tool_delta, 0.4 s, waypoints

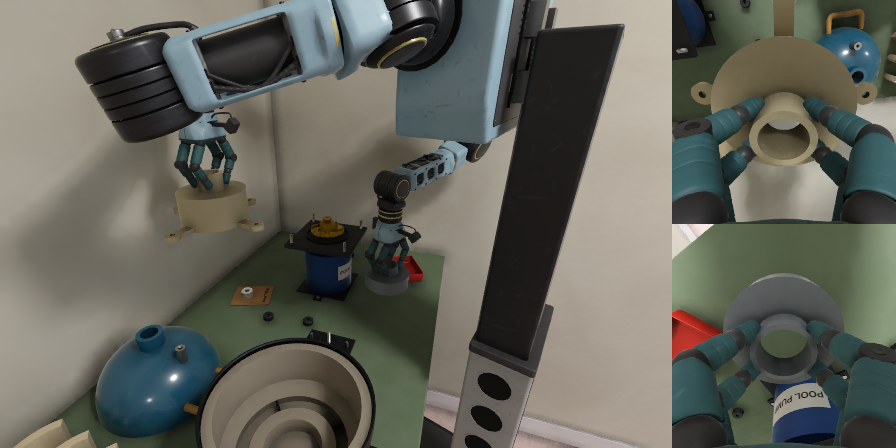R 133 466 782, 0 100 1, -75 1 -66, 35, tips 19 -26 129, 19 26 130, -19 26 130, -19 -27 130. L -261 197 679, 0 100 0, -46 0 -89, 30, tips 19 23 129, 19 -23 130, -19 -24 130, -19 24 130. Base. Camera 594, 0 40 91, 100 1 0

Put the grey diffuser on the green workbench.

R502493566500500501485t499524491i501462480m501461480r501540480 L500500499500500500485t499474490i503541476m503543474r503458475 B500500500
